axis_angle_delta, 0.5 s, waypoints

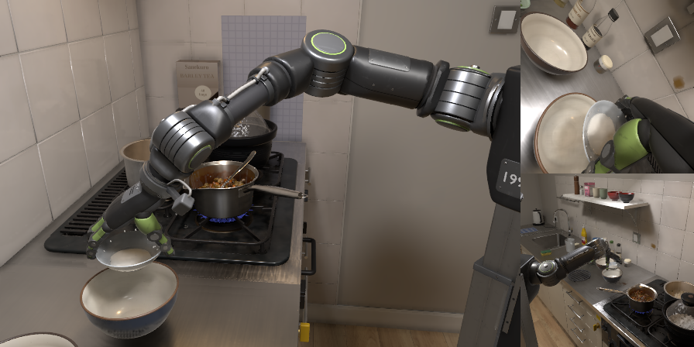R 593 -389 127, -18 -11 -98, 80 -60 -8, 83, tips 18 -1 114, 25 117 99, 7 117 105, -11 117 100, -30 99 89. Camera 814 208 513, -58 -72 -38, -78 62 0

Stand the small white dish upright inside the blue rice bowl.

position: 1.2 0.9 -2.9; rotation: -0.07 -0.94 0.35 0.4; thumb: 0.0 0.6 0.1; index: 0.0 -0.4 0.2; middle: 0.0 0.0 0.0; ring: 0.0 0.0 0.0; little: 0.0 0.0 0.0
